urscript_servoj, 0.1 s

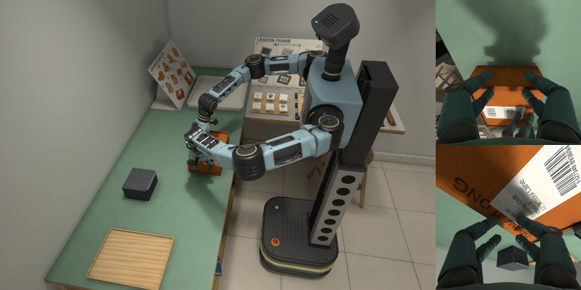R joints 80 13 -96 69 79 -59 -77, 579 16 92, 25 24 -94, -72 70 -1, 27, tips 18 -23 132, 19 20 131, -19 20 131, -19 -20 131. L joints 85 36 -104 81 101 -62 -139, 528 133 81, 0 -26 -97, 100 -1 0, 50, tips 19 33 131, 19 -33 131, -19 -34 131, -19 32 131. Torso joints 703. Base. Camera 271 984 1027, 15 -71 -68, -98 -18 -3
servoj([1.3987, 0.2282, -1.6801, 1.2004, 1.3785, -1.0317, -1.3472]) # right
rq_move(193) # right
set_thumb([0.018, -0.023, 0.132]) # right
set_index([0.019, 0.020, 0.131]) # right
set_middle([-0.019, 0.020, 0.131]) # right
set_ring([-0.019, -0.020, 0.131]) # right
servoj([1.4912, 0.6348, -1.8225, 1.4216, 1.7542, -1.0872, -2.4337]) # left
rq_move(141) # left
set_thumb([0.019, 0.033, 0.131]) # left
set_index([0.019, -0.033, 0.131]) # left
set_middle([-0.019, -0.034, 0.131]) # left
set_ring([-0.019, 0.032, 0.131]) # left
set_torso([0.703])
set_base([0.000, 0.000, 0.0000])

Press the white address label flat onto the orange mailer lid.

servoj([1.3966, 0.2676, -1.6885, 1.2885, 1.3572, -1.0317, -1.2897]) # right
rq_move(192) # right
set_thumb([0.019, -0.023, 0.132]) # right
set_ring([-0.019, -0.021, 0.131]) # right
servoj([1.4812, 0.6244, -1.8309, 1.4092, 1.7441, -1.0801, -2.4323]) # left
set_middle([-0.019, -0.032, 0.132]) # left
set_ring([-0.019, 0.035, 0.132]) # left
set_torso([0.702])
set_base([0.000, 0.000, -0.0003])
